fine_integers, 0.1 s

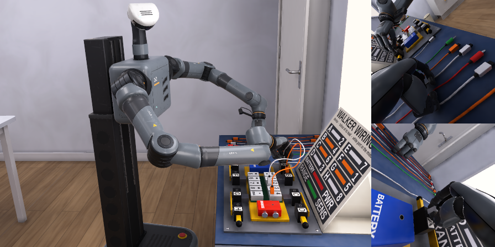R 628 -46 58, 40 24 -89, 28 89 36, 0, tips 13 46 121, 25 64 125, 6 54 124, -13 51 121. L 502 222 -1, 1 0 -100, -9 100 0, 5, tips 17 -31 107, 25 -61 109, 6 -44 75, -13 -40 66. Base. Camera 609 -1358 623, -26 92 -30, 97 26 -5
62788,-4556,5845,4971,27016,4417,0,1294,4577,12051,2502,6382,12527,560,5444,12432,-1296,5143,12086,50214,22166,-91,-1354,31319,-55,470,1697,-3143,10741,2526,-6125,10860,560,-4401,7494,-1311,-4022,6644,0,0,0

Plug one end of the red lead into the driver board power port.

62855,-4730,4561,4987,27144,4260,46,2045,6864,10890,2289,4151,11640,560,4511,11985,-1305,5134,12087,50383,22148,-261,-1348,31341,-52,0,1695,-3389,10747,2426,-5625,10860,560,-4323,7486,-1337,-3953,6653,5,0,0
